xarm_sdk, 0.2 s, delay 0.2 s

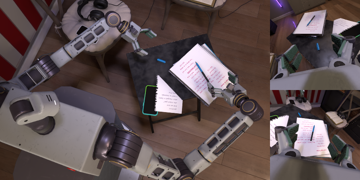R 511 -533 834, 59 61 -53, 72 -69 1, 100. L 612 -149 797, -7 -82 -57, -100 8 0, 100. Camera -43 -397 2085, 29 17 -94, 33 -94 -7
right.set_servo_cartesian([510.9, -532.8, 834.0, 178.9, -58.0, 47.0])
right.set_gripper_position(760)
left.set_servo_cartesian([611.7, -149.3, 797.4, 179.9, -55.2, -94.7])
left.set_gripper_position(762)

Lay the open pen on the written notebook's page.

finish()
